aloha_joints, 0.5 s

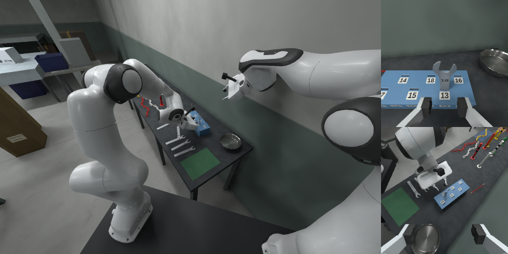R joints 26 13 -2 99 49 55 84, 643 10 365, 3 69 -72, 99 6 11, 80. L joints -21 22 33 127 121 32 24, 640 193 128, 59 -67 -44, -75 -66 0, 37. Camera -84 23 741, 71 20 -68, 27 -96 0
[-0.372, 0.384, 0.578, 2.225, 2.107, 0.563, 0.415, 0.47, 0.460, 0.230, -0.026, 1.733, 0.849, 0.961, 1.469, 1.00]

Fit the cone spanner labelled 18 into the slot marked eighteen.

[-0.329, 0.534, 0.556, 2.118, 2.203, 0.647, 0.275, 0.43, 0.459, 0.230, -0.026, 1.733, 0.848, 0.962, 1.469, 1.00]
